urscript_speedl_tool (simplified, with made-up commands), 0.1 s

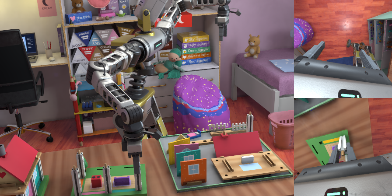R -78 692 1095, 1 100 0, 3 0 -100, 22. L 422 458 2095, 0 100 0, -37 0 -93, 110. Base. Camera 1608, -2 36 93, 100 6 0

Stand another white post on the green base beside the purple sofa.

right: speedl(in_tool([-0.004, -0.003, -0.030, -0.03, -0.01, 0.04]), a=5)
right: rq_move(180)
left: speedl(in_tool([0.000, 0.000, 0.000, 0.00, 0.00, 0.00]), a=5)
left: rq_move(0)
set_base([0.000, 0.000, 0.00])
